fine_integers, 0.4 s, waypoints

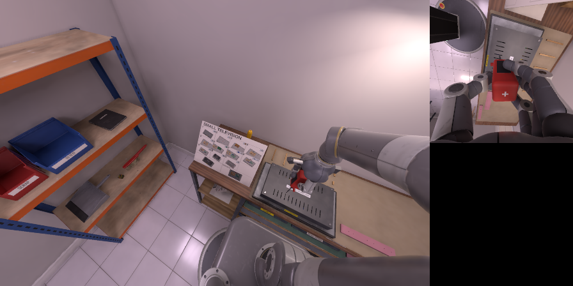R 411 -19 1157, 8 -4 -100, 98 16 8, 35, tips 0 -27 175, 30 12 177, 0 31 178, -30 4 178. Base. Head 28 52. Camera 7 192 1742, 54 29 -79, 47 -88 0
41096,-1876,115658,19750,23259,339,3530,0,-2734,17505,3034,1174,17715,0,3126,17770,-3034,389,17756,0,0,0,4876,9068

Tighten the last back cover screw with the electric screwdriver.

38535,5351,114358,19956,23172,445,2032,0,-387,16641,3034,633,17513,0,90,16626,-3034,298,17716,4,0,-1,4853,9066
